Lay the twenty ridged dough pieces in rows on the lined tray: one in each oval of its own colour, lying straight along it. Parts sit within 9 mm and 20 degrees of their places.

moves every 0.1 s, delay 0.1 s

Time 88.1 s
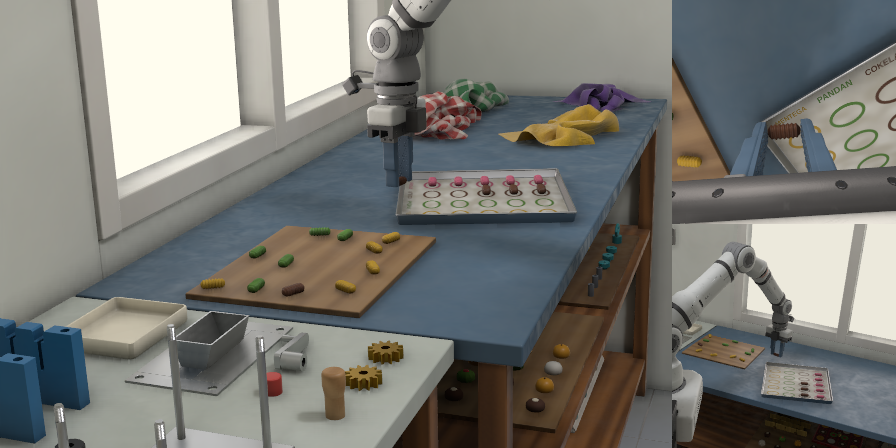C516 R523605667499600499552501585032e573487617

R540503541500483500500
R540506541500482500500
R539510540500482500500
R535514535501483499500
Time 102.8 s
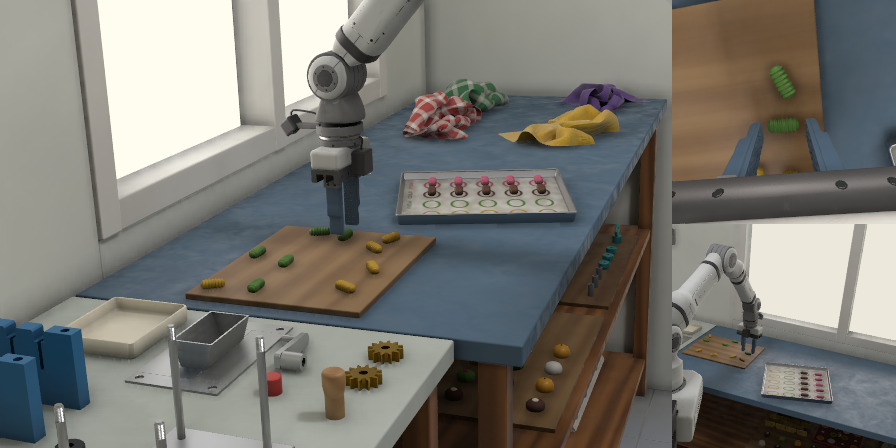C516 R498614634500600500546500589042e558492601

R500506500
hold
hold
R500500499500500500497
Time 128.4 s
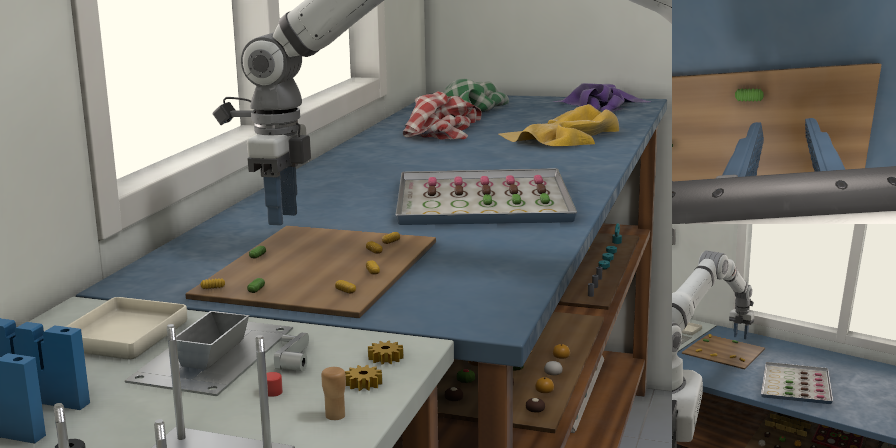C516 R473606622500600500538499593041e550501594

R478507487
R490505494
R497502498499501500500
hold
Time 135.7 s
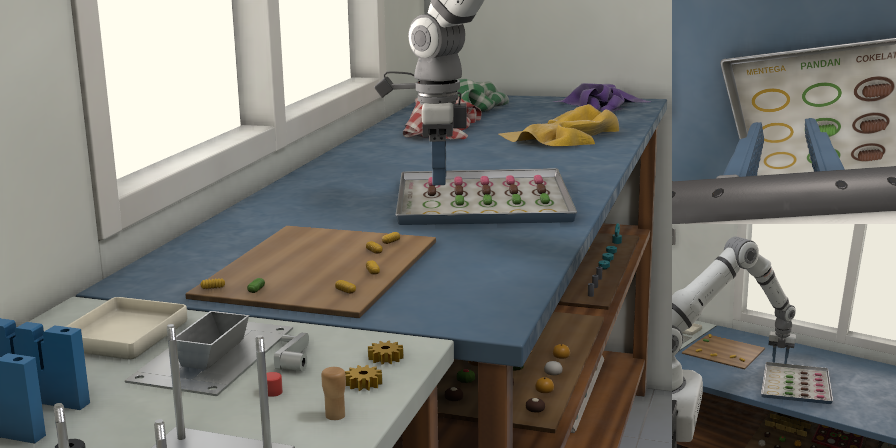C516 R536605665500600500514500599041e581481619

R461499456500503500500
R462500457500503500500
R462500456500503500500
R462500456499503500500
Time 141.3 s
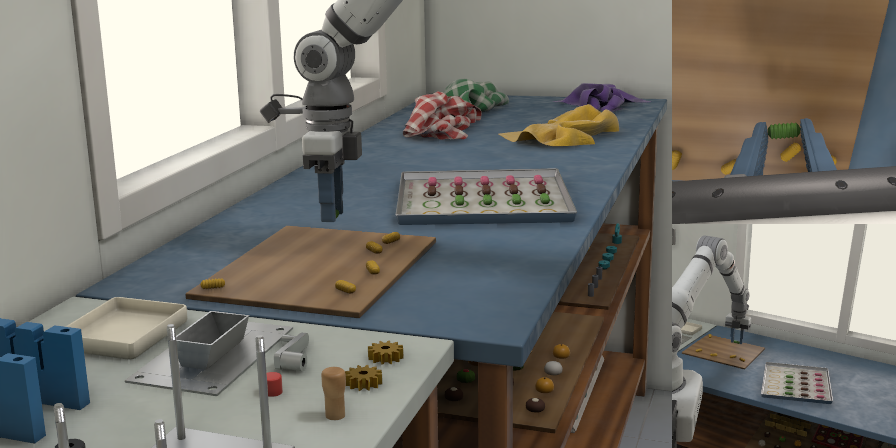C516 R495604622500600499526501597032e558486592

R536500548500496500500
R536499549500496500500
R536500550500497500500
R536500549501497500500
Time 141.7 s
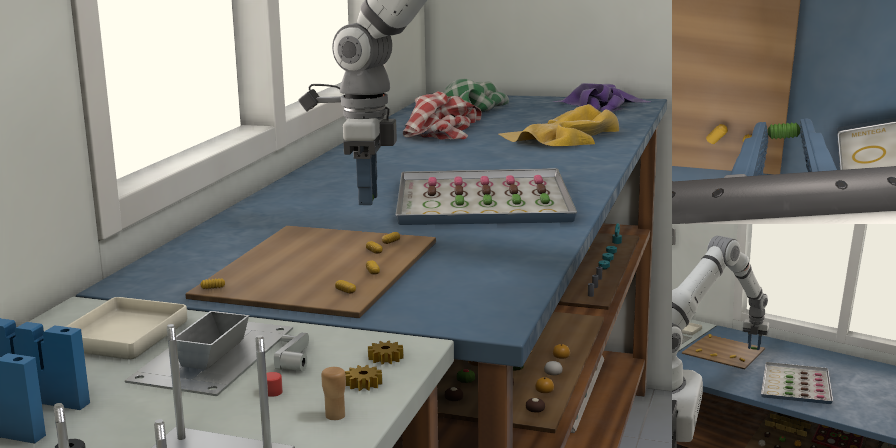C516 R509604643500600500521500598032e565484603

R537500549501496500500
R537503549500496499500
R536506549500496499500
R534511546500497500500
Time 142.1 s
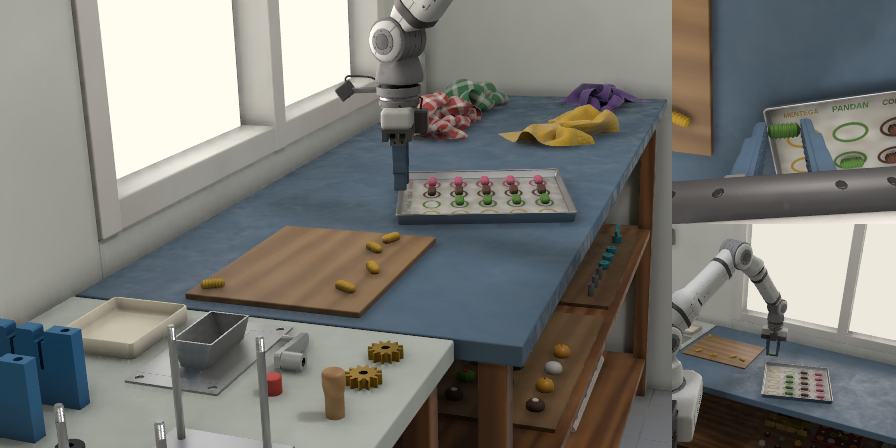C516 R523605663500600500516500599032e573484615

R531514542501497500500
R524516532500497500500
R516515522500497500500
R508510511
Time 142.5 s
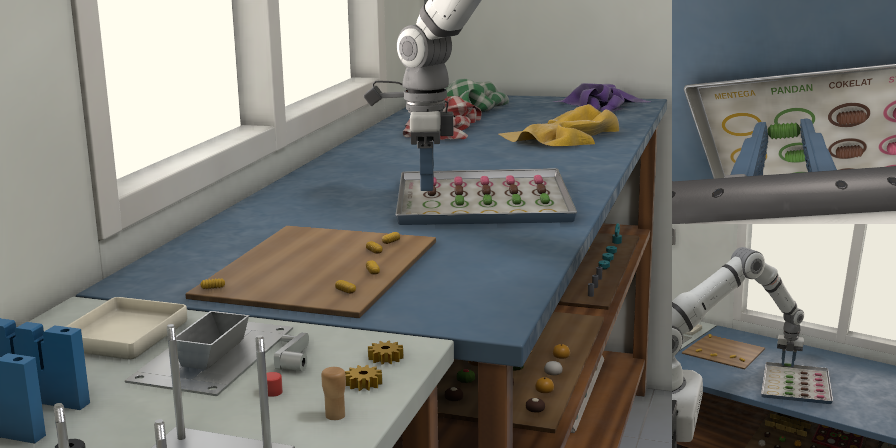C516 R533610677500600500512500599032e578490625

hold
hold
hold
hold
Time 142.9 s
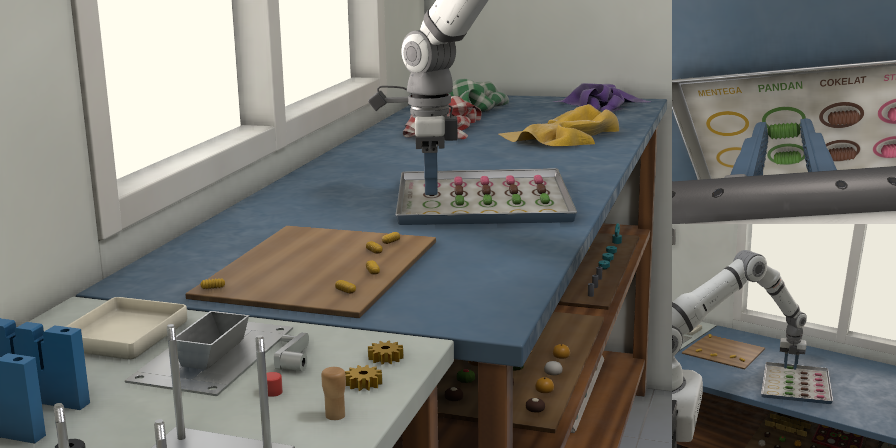C516 R535613680500600500510500599032e579492627

R500505500
R500511500
R500513500
R500509500
R500505499
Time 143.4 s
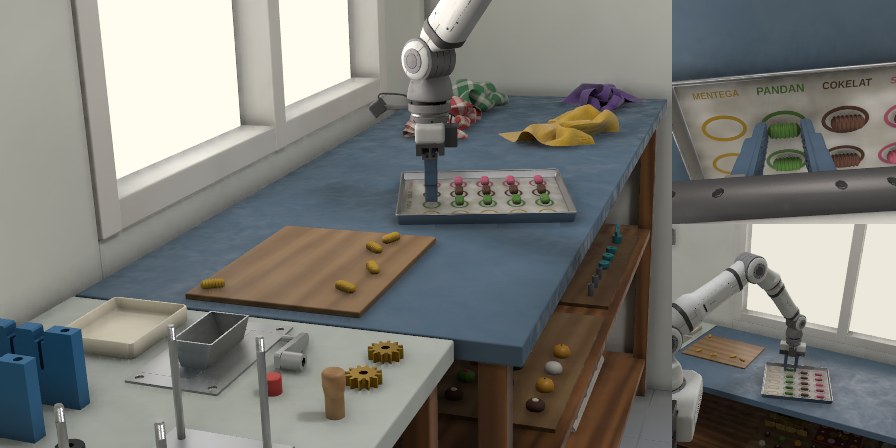C516 R535615680500600500510500599032e578494628

R500503500501500500509
hold
R500500500500500500500
hold
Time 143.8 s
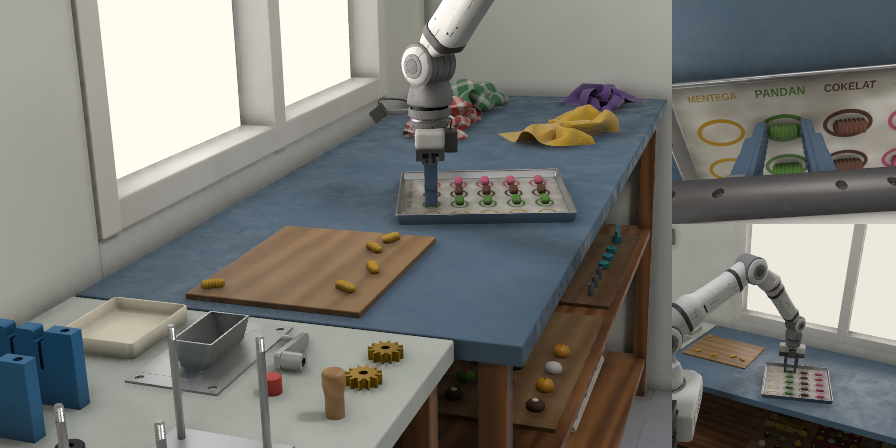C516 R535618680500600500510500599035e578495628

hold
R500500500
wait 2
R500488500
R499477498500501500500
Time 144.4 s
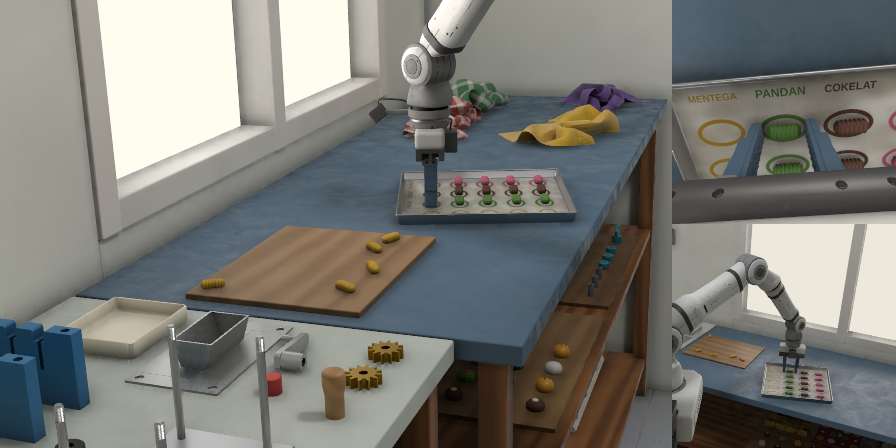C516 R535618680500600500510500599041e578495628

R495471488500505500500
R491475476500510500500
R484481462500514500500
R480487451500517500500
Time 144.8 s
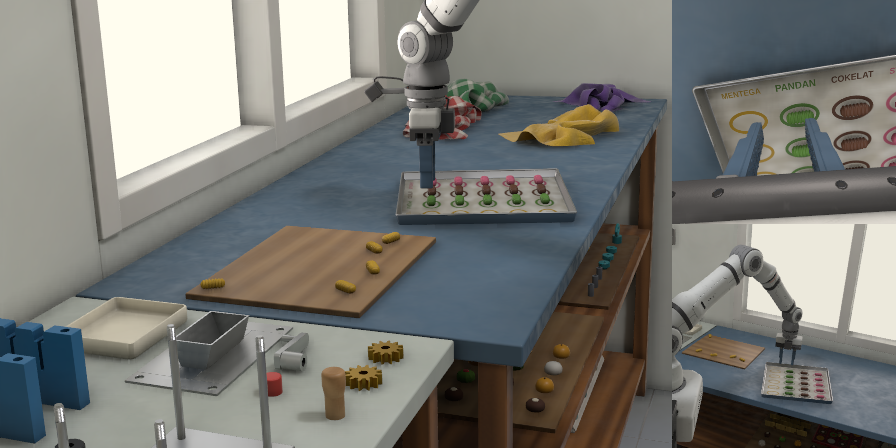C516 R533607674500600500519500598041e579488624

R477493445500518499500
R477497445500518500500
R477500445499518500500
R478502445499518500500
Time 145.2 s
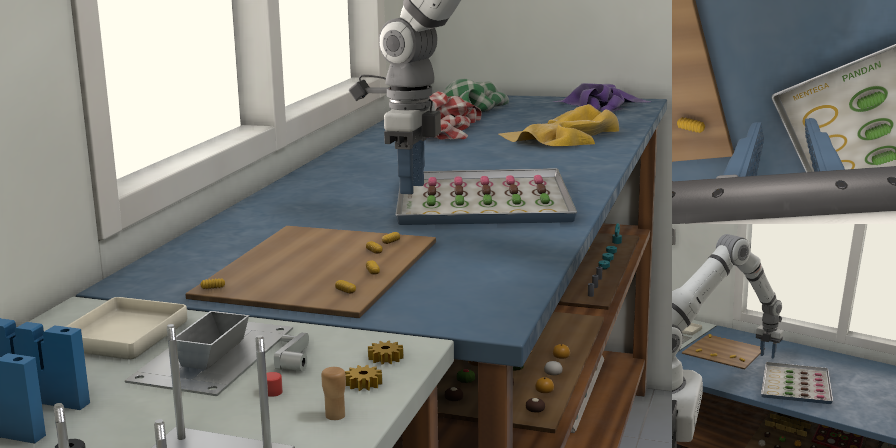C516 R524605652500600501543499590041e575480612

R478505448500518500500
R480507453500517500500
R485508464499515500500
R491507475499512500500
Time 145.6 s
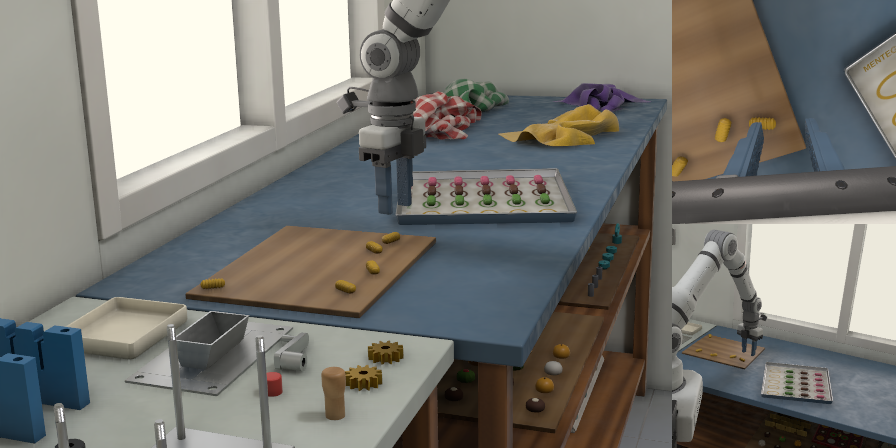C516 R516607632500600501564499577041e569478601

R496505488500507500500
R498502496
hold
hold
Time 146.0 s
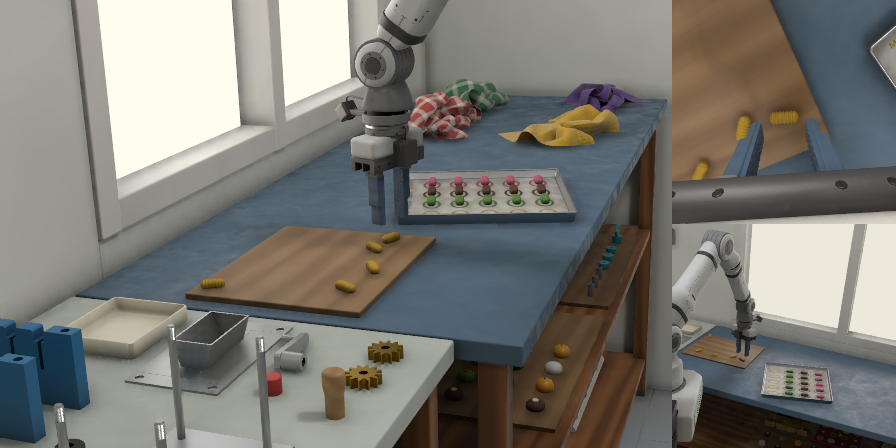C516 R515609627500600501570499571041e566479598

hold
R500508500500501500500
R500515500500502500500
R501518500
R500514500500501501500
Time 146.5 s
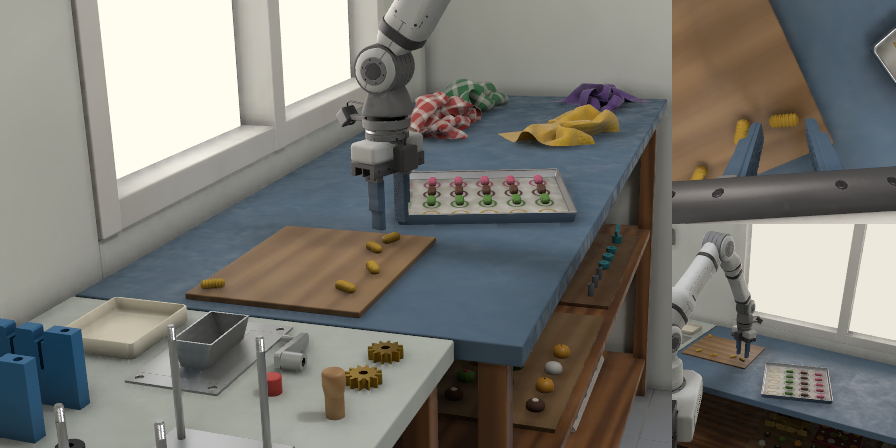C516 R515611627500600500571499571041e565481599

R501510500
R500507500
hold
hold
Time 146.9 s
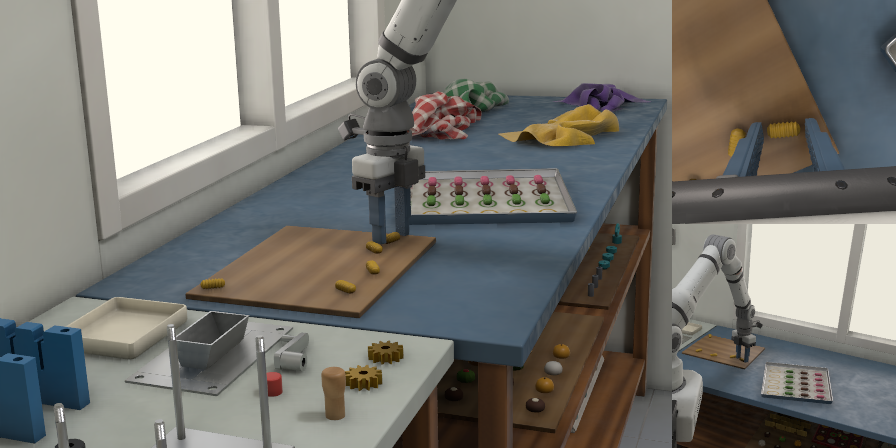C516 R515616627500600500571500570041e563483600

hold
R500500500500500500497
R500500500500500500496
hold
R501499500500500500497
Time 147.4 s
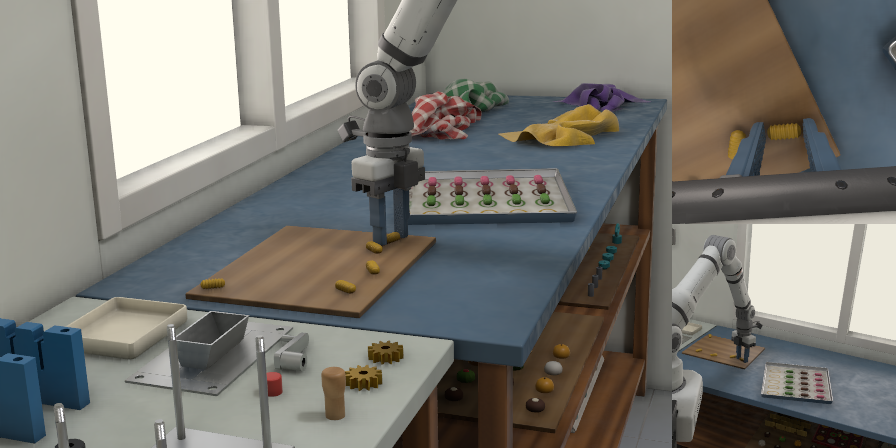C516 R515617627500600500571500570037e563484600

hold
R500500500500500500497
hold
hold
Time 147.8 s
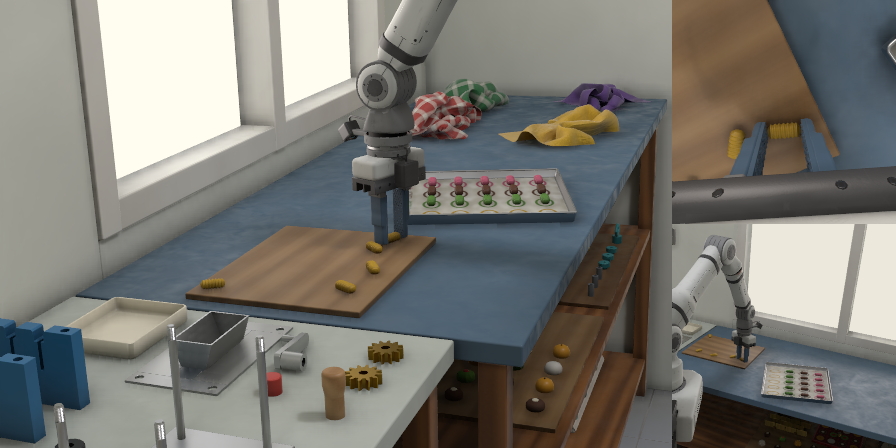C516 R515616627500600500571500570033e563484600

hold
hold
R500490500
R502480501500499500500
R510474505500496500500
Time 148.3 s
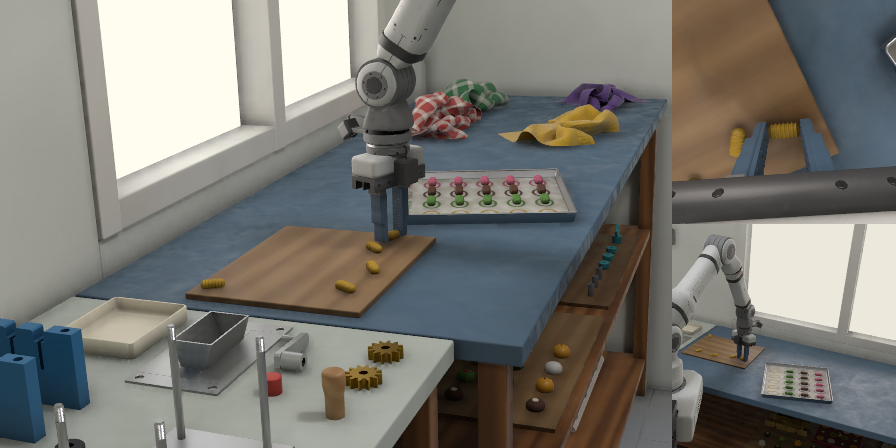C516 R515614627500600500571500570031e564483599

R522477510500493500500
R534483516500490500500
R543488520500487500500
R548493522499486499500
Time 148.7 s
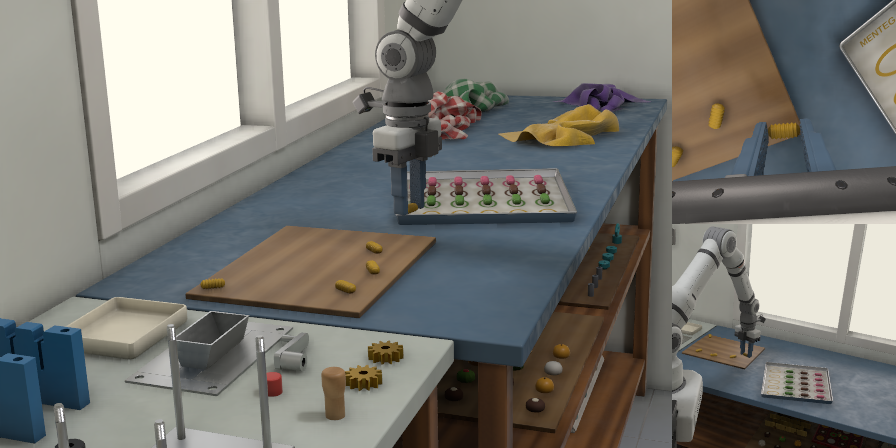C516 R524606632500600500563500577031e571475600

R549496522500487499500
R549499522500487500500
R549500522500486500500
R549500523500486500500
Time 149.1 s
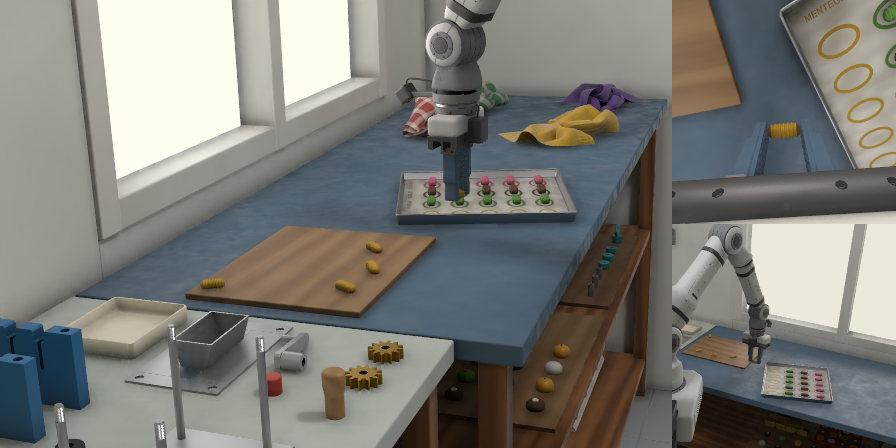C516 R544605642499600500547500588031e581470606

R549500523500487499500
R549502522500487500500
R549505522500487500500
R547511521501486500500
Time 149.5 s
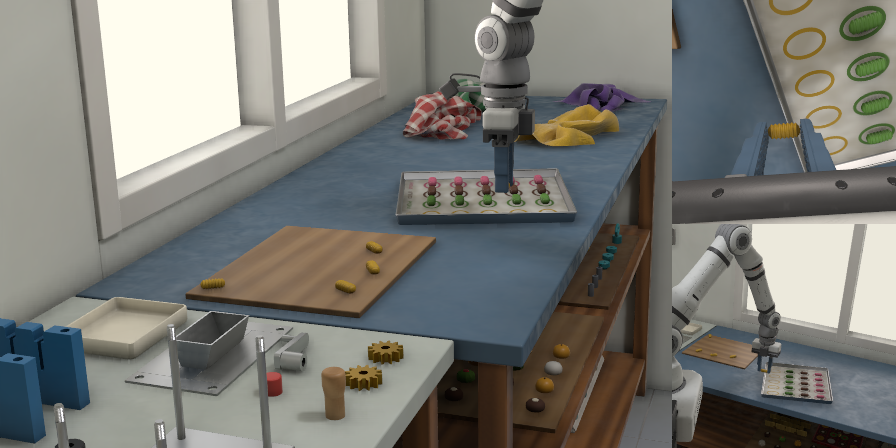C516 R563605651499600499530501595031e592468613

R542515519501487499500
R532516514500488499500
R521515510500491499500
R511510505
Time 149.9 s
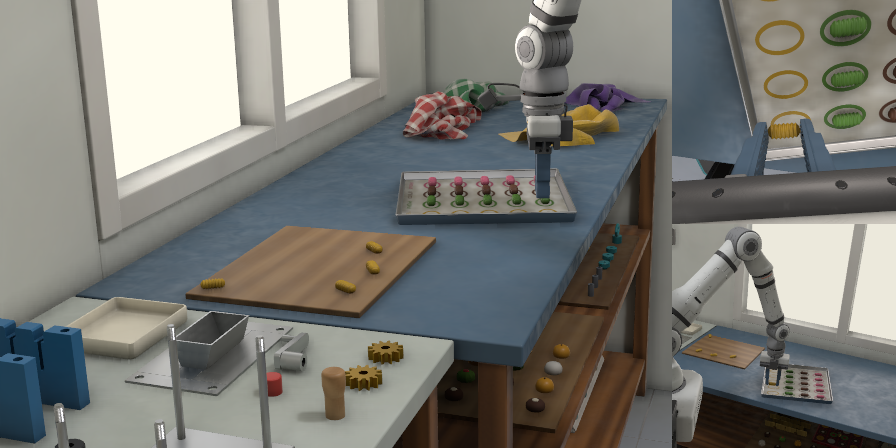C516 R578611659500600499513501599031e599470621

hold
R500500500500500500500
hold
hold
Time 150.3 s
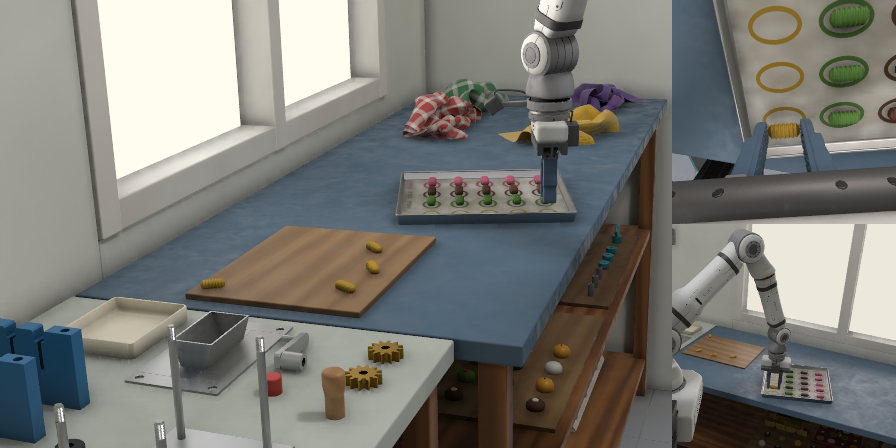C516 R580613660500600500511500599031e600471623

hold
R500505500
R501511500
R500513500
R500509500
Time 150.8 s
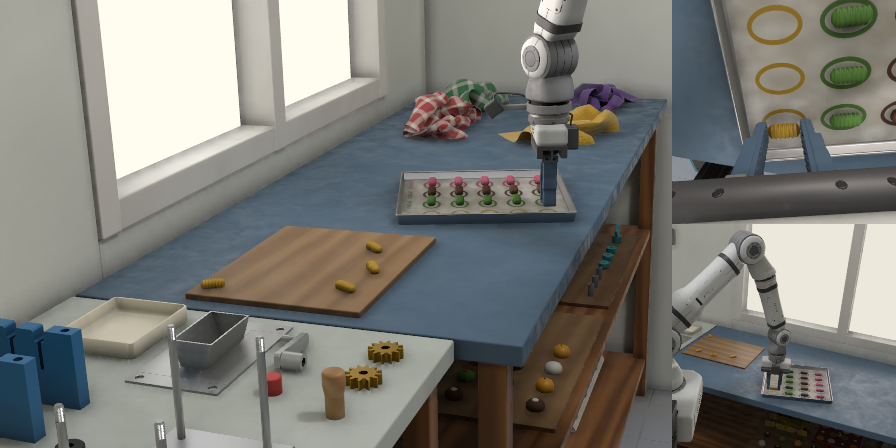C516 R580615660500600500511500599031e599473624

R500505500
R500503500500500500510
hold
hold
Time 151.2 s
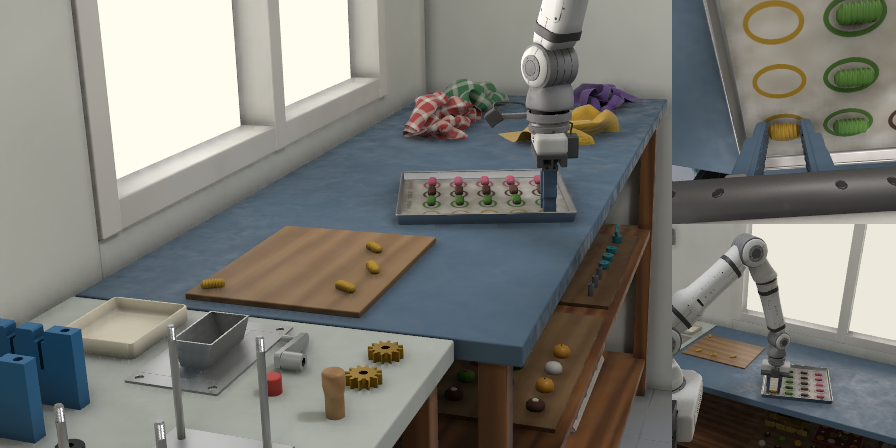C516 R580618660500600500511500599031e598475626

hold
hold
hold
R500488500
R499477499500499500500
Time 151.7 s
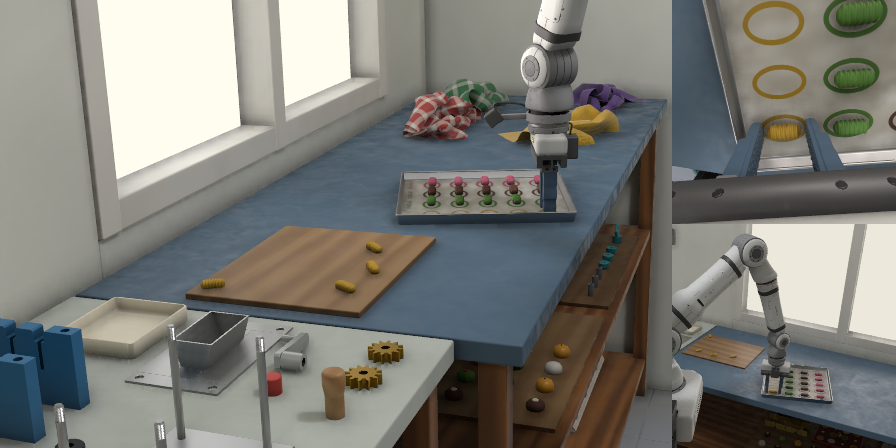C516 R580618660500600500511500599041e598475626

R491471494500497500500
R480475488500495500500
R466481482500493500500
R458487477500491500500
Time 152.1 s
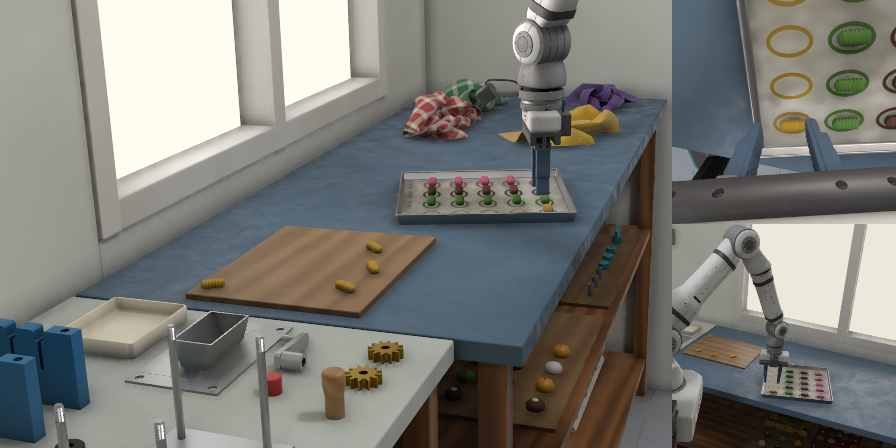C516 R576608657500600500507500600041e599468619

R454493474500490500500
R453497474500490500500
R453499474500491500500
R453500474500491501500
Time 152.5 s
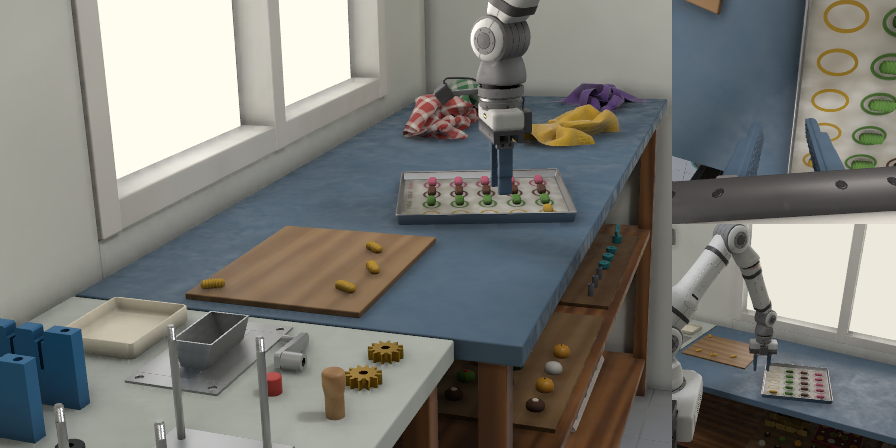C516 R557604646500600500492500600041e591467610

R453500473499491501500
R453500474499490500500
R453500474500490500500
R453500474500491500500
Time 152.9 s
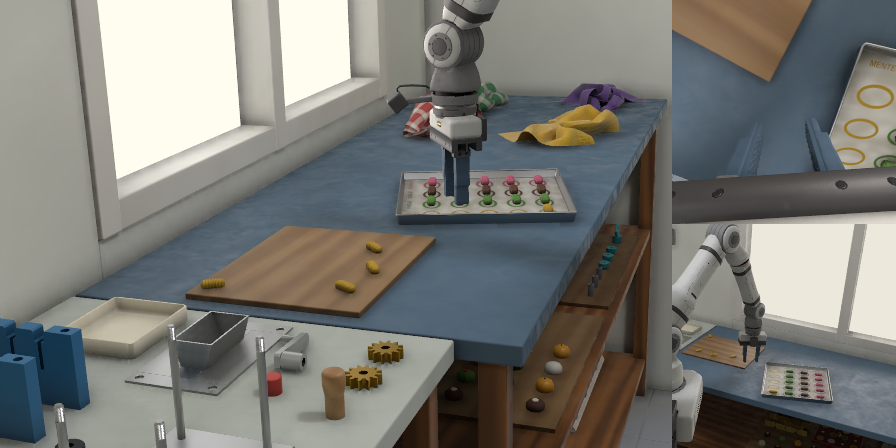C516 R538604635501600500479500598041e581469603

R453501474500491501500
R453503474500490501500
R456506475500490501500
R460507477500491500500
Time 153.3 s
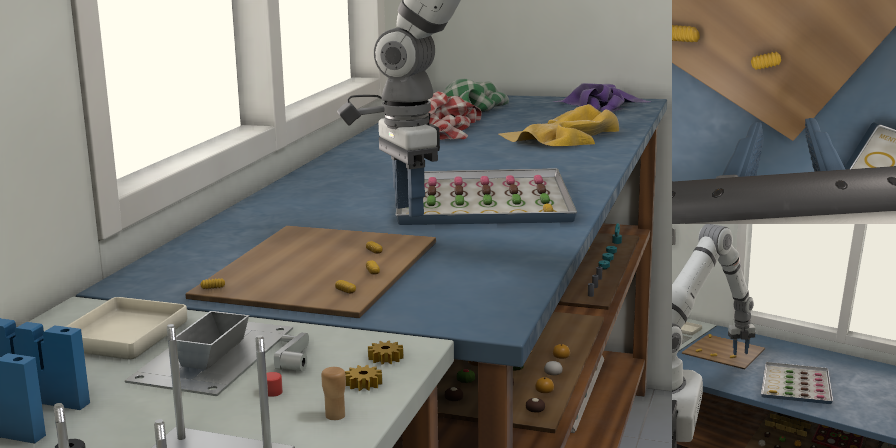C516 R519605623500600501466500594041e571473596

R470508483499492500500
R479507489499494500500
R490505495500497501500
R496502498500499501500
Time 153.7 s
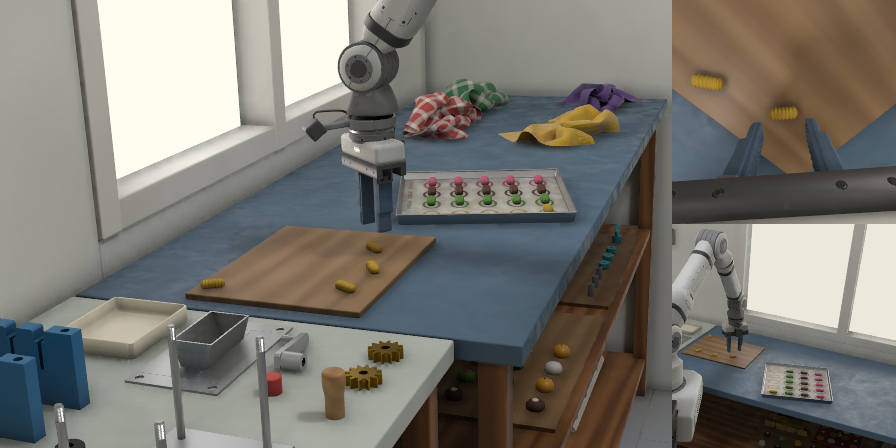C516 R508608617501600500457500590041e563479592

R500500499
hold
hold
R501507500500501500500
R501515500500502500500
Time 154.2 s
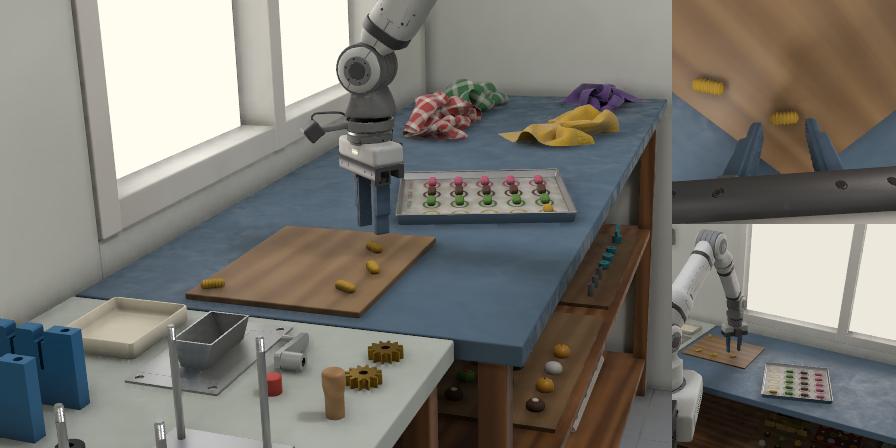C516 R508609616500600500457500590041e563480592

R500518500
R500515500
R500510500
R500507501
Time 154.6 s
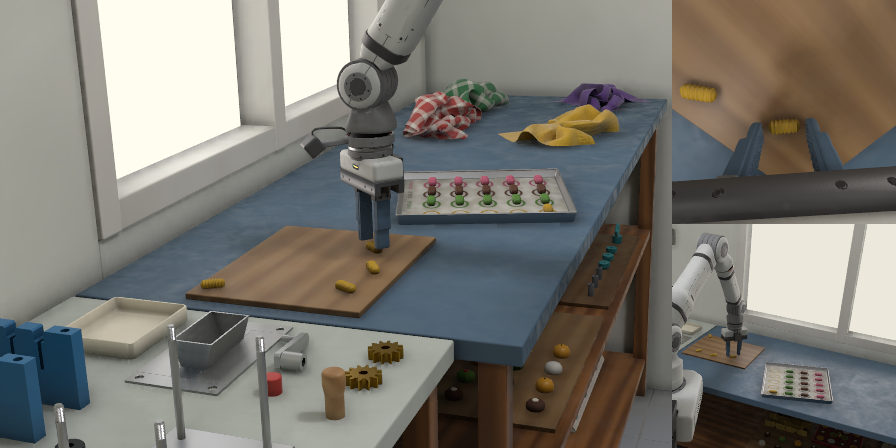C516 R508615616500600500458500591041e560483593

hold
R500501500
hold
R500499500500500500497
R500500500500500500496
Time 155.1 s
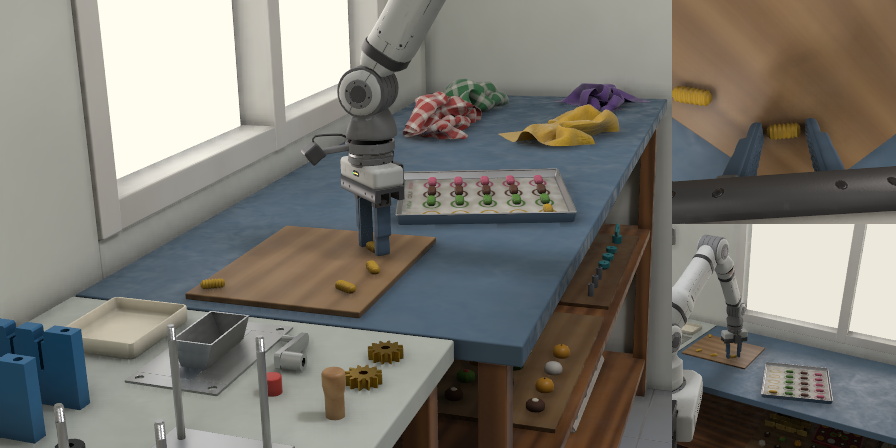C516 R508616617500600500458500591041e560485593

hold
R501500500500500500497
hold
R500499500500500500497
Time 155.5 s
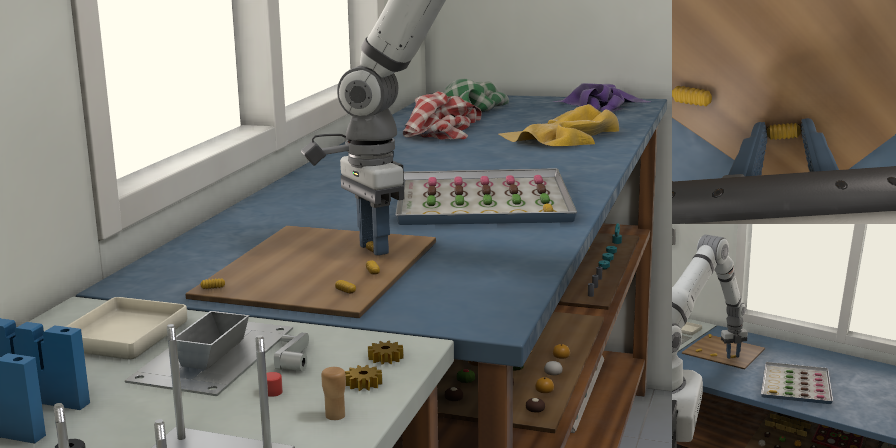C516 R508617617500600500458500591034e560485593

hold
hold
hold
hold
R500490500
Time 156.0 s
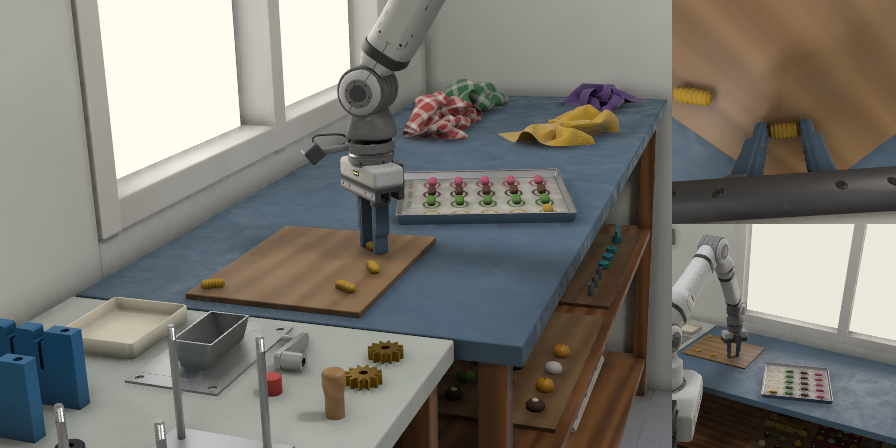C516 R508616617500600500458500591032e560484593

R502479501
R510474507500503500500
R520477514500506500500
R532483522500509500500
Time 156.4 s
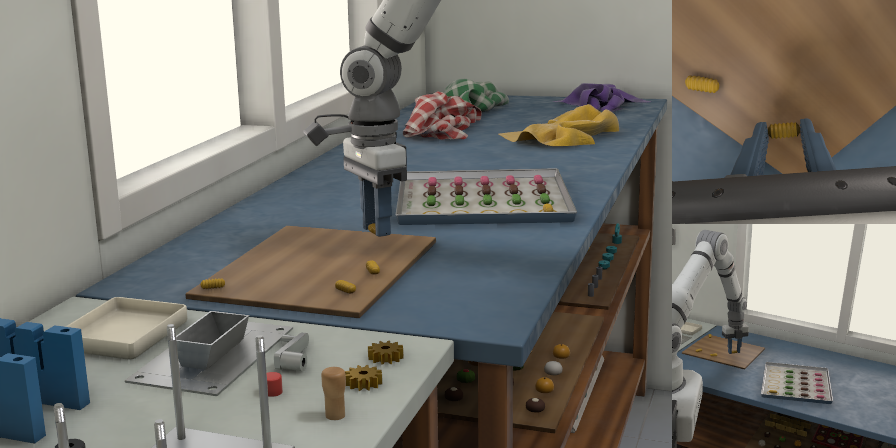C516 R510609618500600500461500592032e563480593

R540488527500510500500
R545493530500510500500
R546497532500510500500
R546499532500510499500
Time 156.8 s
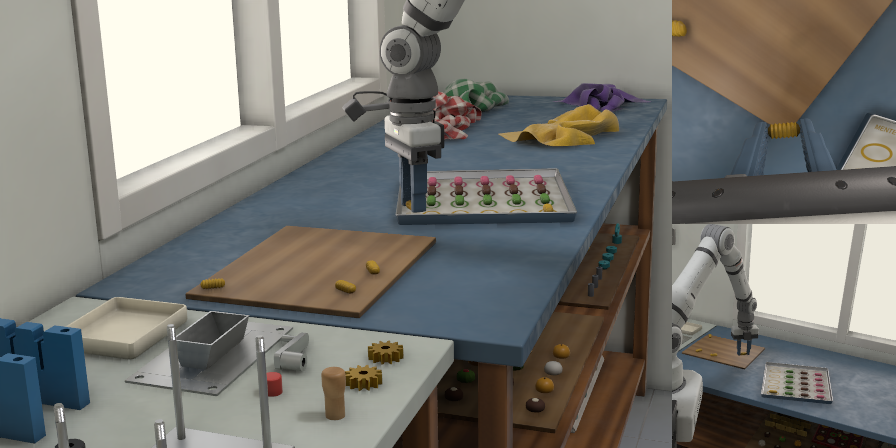C516 R526605630499600500473500596032e572473598

R546500532500510499500
R546500531500511499500
R546500531500511500500
R545502531501510500500
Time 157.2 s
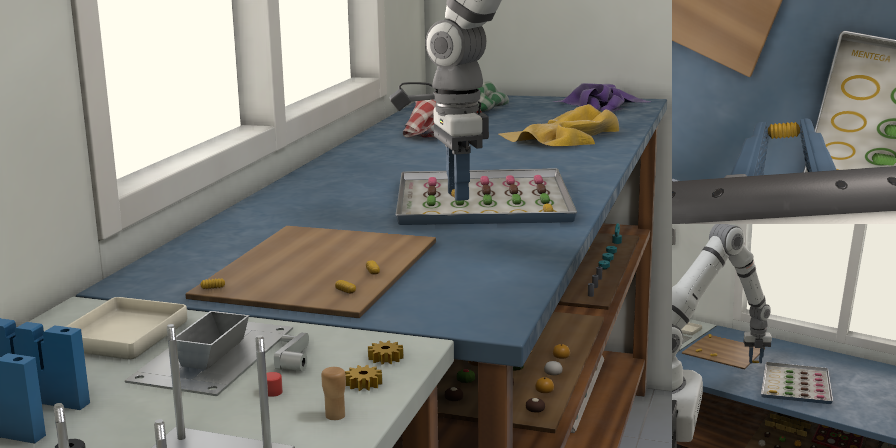C516 R544605643500600499488501599032e582470606

R545506531501510500500
R543511529500510499500
R539514527500510499500
R530516521500509500500
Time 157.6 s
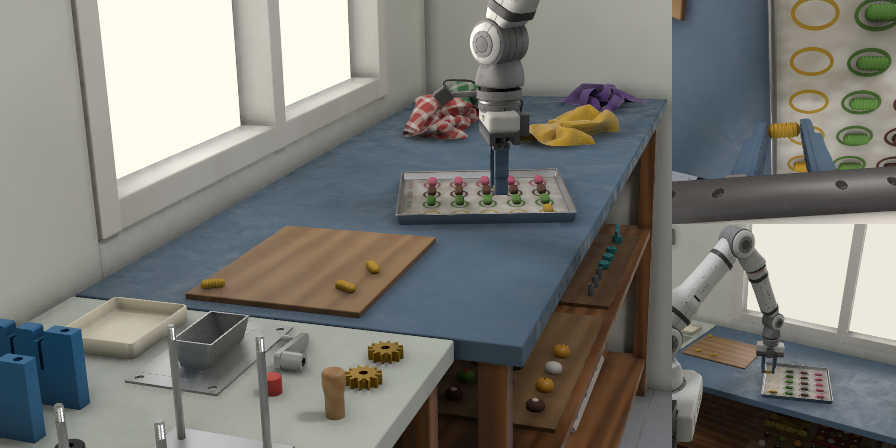C516 R561608655500600500502500600032e591470615

R520515514501507500500
R510510506
hold
R500500500500501500500
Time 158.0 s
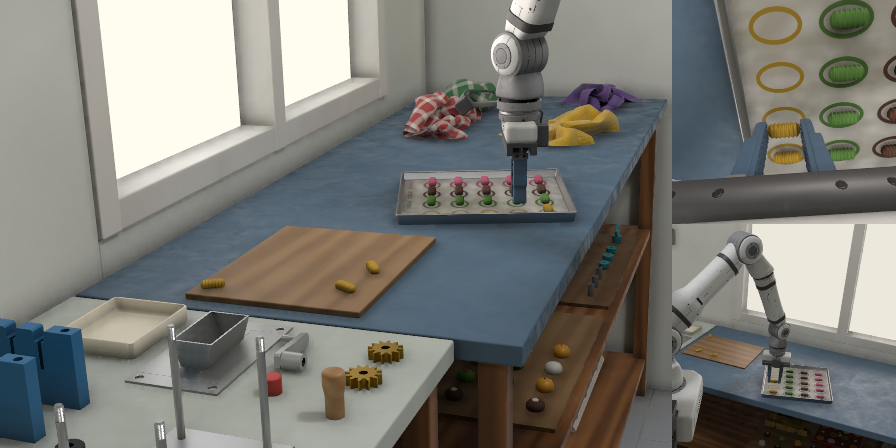C516 R568613661500600500510500600032e594474622

hold
hold
hold
R500506500
R500511500
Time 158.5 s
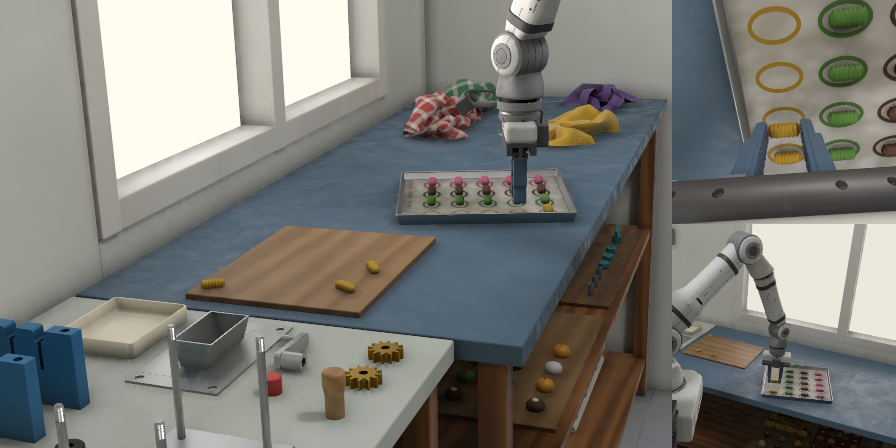C516 R568613661500600500511500599032e594474622

R500513500
R500509500
R500506499
R500503500500500500509
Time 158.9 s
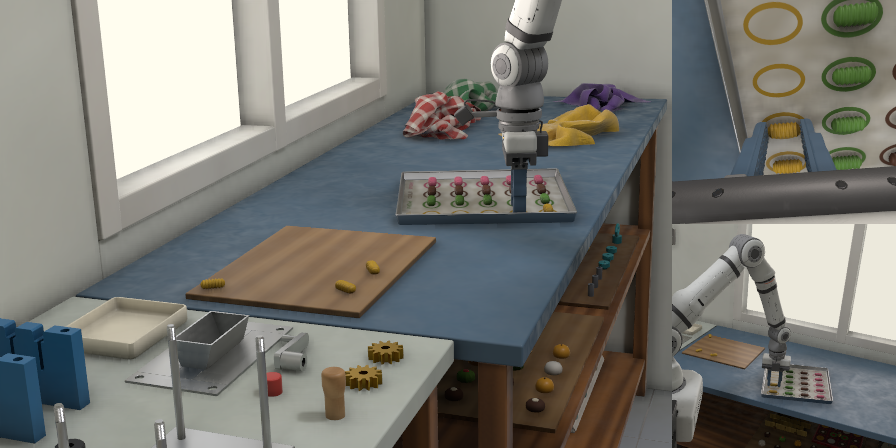C516 R568617661500600500511500599032e592477624

hold
hold
hold
hold
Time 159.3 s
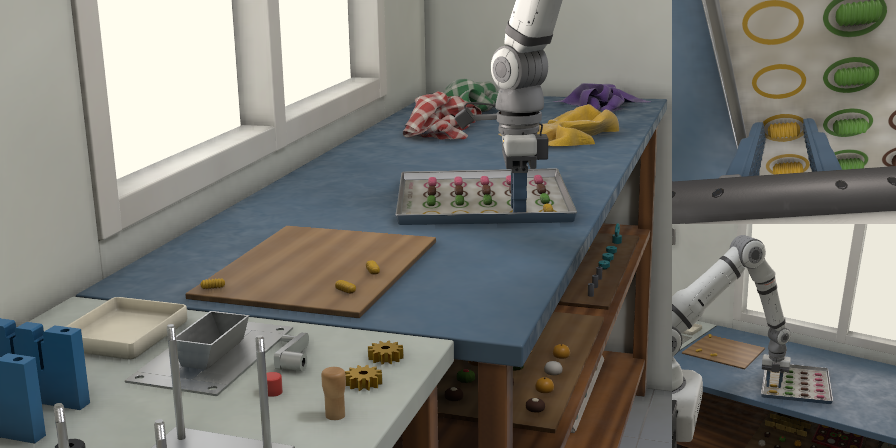C516 R568618661500600500511500599038e592477624

hold
R500488500
R498477498500499500500
R491472491500498500500
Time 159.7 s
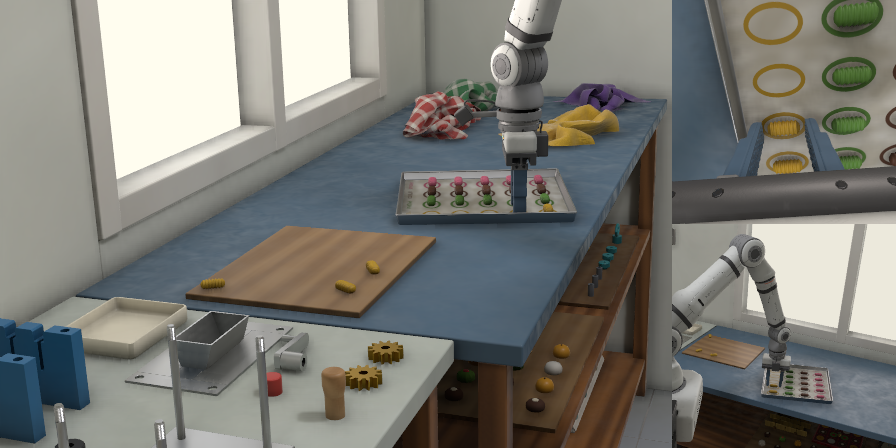C516 R568615661500600500511500599041e593476624

R483475482500497500500
R472481472500497500500
R464486463500496500500
R460493459500496500500
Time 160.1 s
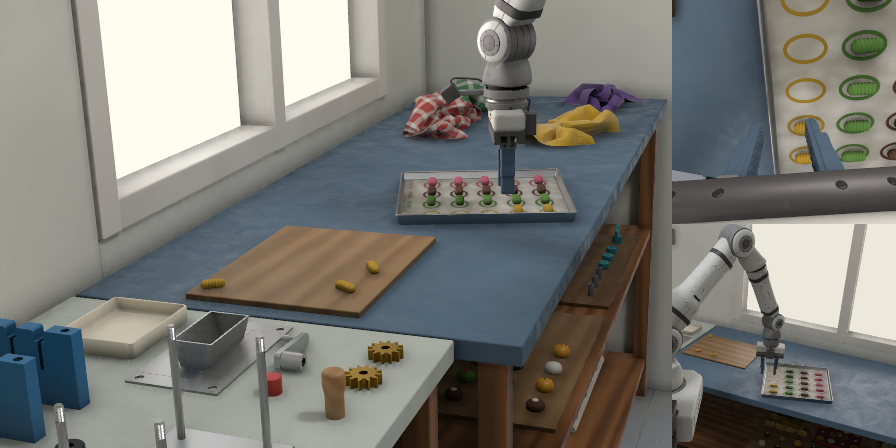C516 R561606652500600500507500600041e592469615

R458497459500496500500
R459499459499496500500
R459500458499495500500
R459500458500495500500
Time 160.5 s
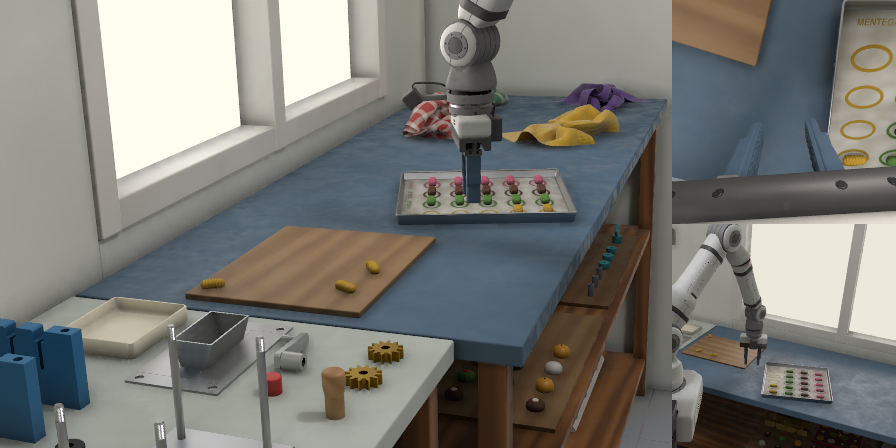C516 R544604635500600500501500600041e584468604

R459500459500495500500
R459500459500496500500
R459500459499496501500
R459501458499495501500
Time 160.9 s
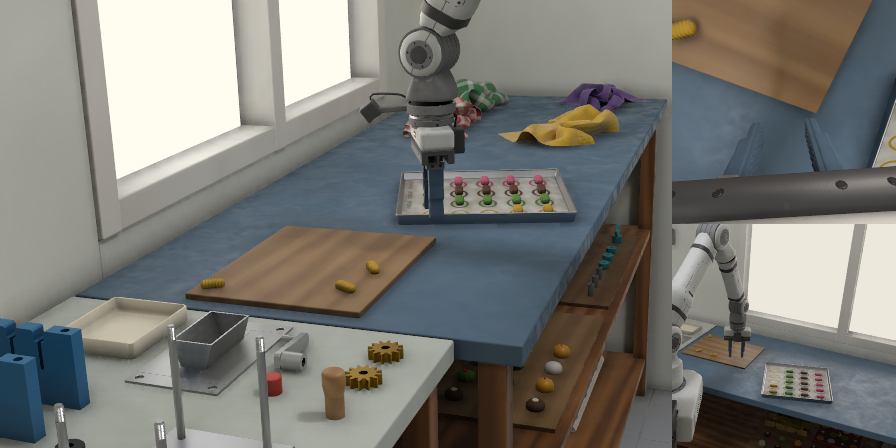C516 R528605618501600501495499600041e575469594

R460503459499495500500
R462505461500496500500
R465507465500496500500
R473508473500496501500
